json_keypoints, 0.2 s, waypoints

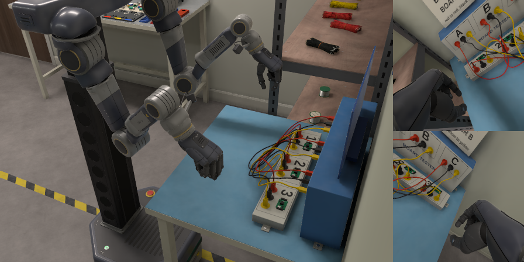R 487 -258 167, 0 0 -100, 100 0 0, 9, tips 15 30 124, 15 64 126, 7 44 74, -10 41 66, -21 39 60. L 486 242 166, 0 0 -100, -100 0 0, 8, tips 14 -30 124, 15 -63 125, 7 -44 74, -10 -40 66, -21 -39 60. Base. Camera 850 -964 896, -39 70 -59, 89 45 -5
{"right": {"points": [487.2, -257.7, 286.6, 472.5, -258.0, 166.6, 501.3, -257.9, 166.6], "thumb": [14.9, 29.8, 124.3], "index": [15.5, 63.7, 125.7], "middle": [6.6, 43.5, 73.7], "ring": [-9.7, 40.6, 66.4], "little": [-21.1, 38.9, 59.6]}, "left": {"points": [485.8, 241.7, 285.6, 471.6, 241.9, 165.6, 499.8, 242.0, 165.5], "thumb": [14.4, -30.3, 124.3], "index": [15.2, -63.2, 125.1], "middle": [6.6, -43.6, 74.4], "ring": [-10.0, -40.0, 66.3], "little": [-21.5, -39.1, 59.7]}, "base": [0.0, 0.0, 0.000]}

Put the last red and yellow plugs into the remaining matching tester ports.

{"done": true}
